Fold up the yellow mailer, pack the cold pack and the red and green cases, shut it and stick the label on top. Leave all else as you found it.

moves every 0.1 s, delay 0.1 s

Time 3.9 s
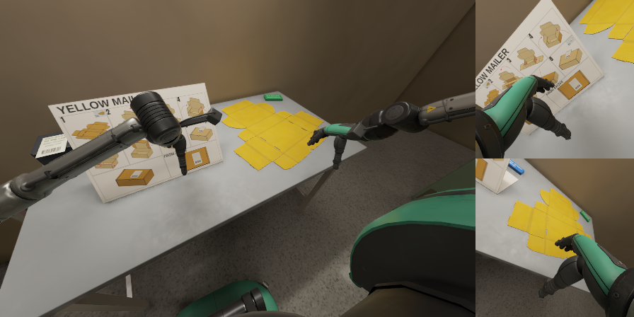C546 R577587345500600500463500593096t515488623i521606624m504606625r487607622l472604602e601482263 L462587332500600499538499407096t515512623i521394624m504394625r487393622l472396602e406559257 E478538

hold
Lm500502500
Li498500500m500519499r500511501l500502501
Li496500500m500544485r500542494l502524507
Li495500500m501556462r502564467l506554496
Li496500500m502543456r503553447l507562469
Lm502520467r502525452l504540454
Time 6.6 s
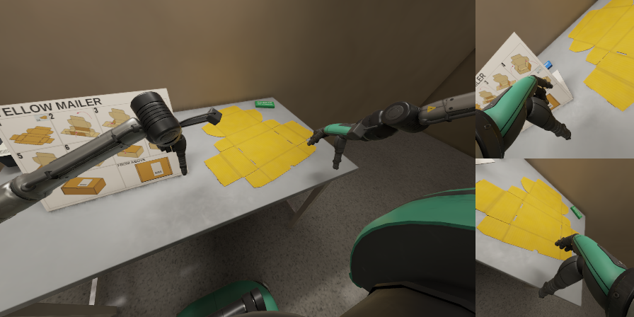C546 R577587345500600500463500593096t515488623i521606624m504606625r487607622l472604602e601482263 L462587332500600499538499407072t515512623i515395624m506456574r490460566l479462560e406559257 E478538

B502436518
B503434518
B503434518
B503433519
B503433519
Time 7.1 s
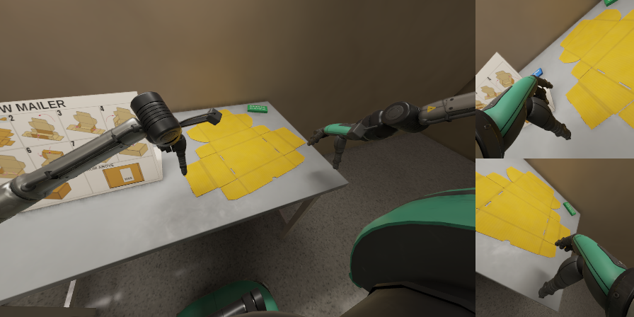C546 R576587344500600500463500593096t515488623i521606624m504606625r487607622l472604602e601482263 L462587332500600499538499407072t515512623i515395624m506456574r490460566l479462560e406559257 E478538

B503433519
B503434518
B503434518
B503436518
B502437518
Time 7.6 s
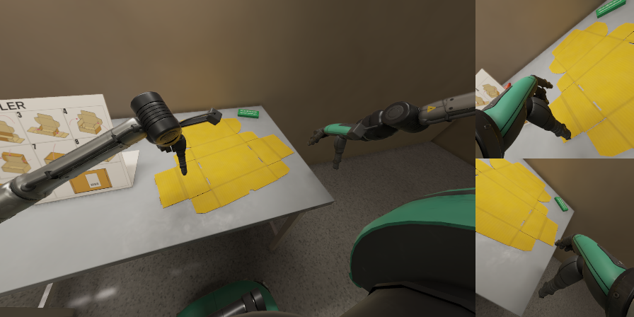C546 R576587345500600500463500593096t515488623i521606624m504606625r487607622l472604602e601482263 L462587332500600500538500407072t515512623i515395624m506456574r490460566l479462560e406559257 E478538

B502440517
B502442517
B503445516
B502447515
B502450513
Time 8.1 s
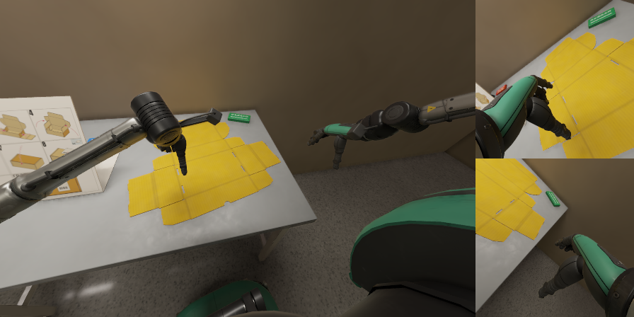C546 R576587345500600500463500593096t515488623i521606624m504606625r487607622l472604602e601482263 L462587332500600499538500407072t515512623i515395624m506456574r490460566l479462560e406559257 E478538

B501454513
B502458512
B501462511
B501466509
B501470508
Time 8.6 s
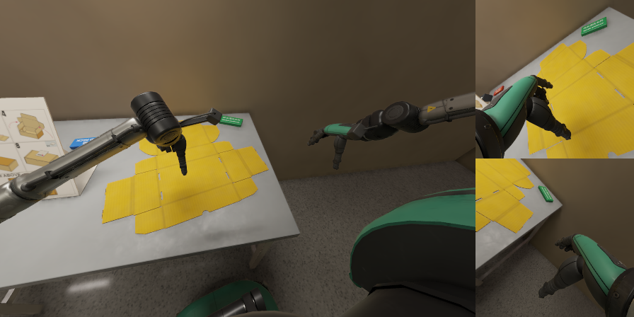C546 R576587344500600500463500593096t515488623i521606624m504606625r487607622l472604602e601482263 L462587332500600499538499407072t515512623i515395624m506456574r490460566l479462560e406559257 E478538

B501475507
B501480506
B500485505
B500489503
hold
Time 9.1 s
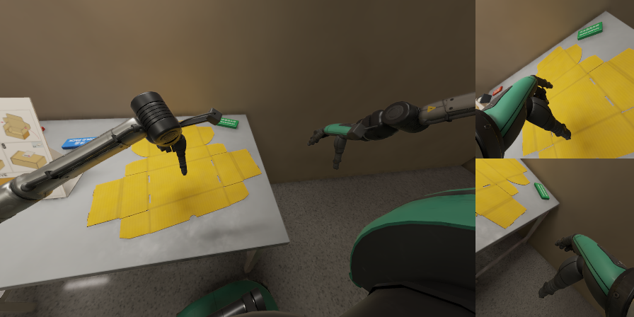C546 R576587344500600500463500593096t515488623i521606624m504606625r487607622l472604602e601482263 L462587332500600499538499407072t515512623i515395624m506456574r490460566l479462560e406559257 E478538

hold
hold
hold
hold
hold
